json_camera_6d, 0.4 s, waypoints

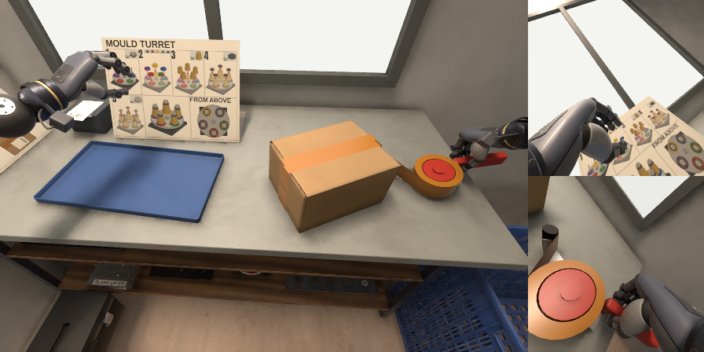R 531 -36 669, 13 67 73, -15 -72 68, 16, tips 15 30 124, 21 62 126, 4 61 125, -12 59 120, -29 57 109. L -322 -217 571, 38 -12 92, -26 94 23, 26, tips 15 -26 124, 21 -67 126, 4 -67 126, -13 -67 122, -28 -70 109. Base. Head 4 46. Camera 1291, 0 -70 -72
{"right": {"position": [0.531, -0.036, 0.669], "rotation": [-0.981, 0.196, -0.009, -0.150, -0.718, 0.680], "gripper": 0.016, "thumb": [0.015, 0.030, 0.124], "index": [0.021, 0.062, 0.126], "middle": [0.004, 0.061, 0.125], "ring": [-0.012, 0.059, 0.120], "little": [-0.029, 0.057, 0.109]}, "left": {"position": [-0.322, -0.217, 0.571], "rotation": [0.888, 0.327, -0.323, -0.263, 0.938, 0.227], "gripper": 0.026, "thumb": [0.015, -0.026, 0.124], "index": [0.021, -0.067, 0.126], "middle": [0.004, -0.067, 0.126], "ring": [-0.013, -0.067, 0.122], "little": [-0.028, -0.070, 0.109]}, "base": [0.000, 0.000, 0.000], "head": [0.062, 0.800]}

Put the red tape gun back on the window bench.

{"right": {"position": [0.540, -0.004, 0.646], "rotation": [-0.944, -0.163, 0.288, 0.317, -0.698, 0.643], "gripper": 0.001, "thumb": [0.015, 0.060, 0.112], "index": [0.020, 0.047, 0.121], "middle": [0.005, 0.054, 0.123], "ring": [-0.012, 0.055, 0.120], "little": [-0.029, 0.056, 0.109]}, "left": {"position": [-0.325, -0.217, 0.571], "rotation": [0.893, 0.323, -0.313, -0.258, 0.938, 0.231], "gripper": 0.026, "thumb": [0.015, -0.026, 0.125], "index": [0.021, -0.067, 0.126], "middle": [0.004, -0.067, 0.126], "ring": [-0.013, -0.067, 0.122], "little": [-0.028, -0.070, 0.109]}, "base": [0.000, 0.000, 0.000], "head": [0.061, 0.800]}
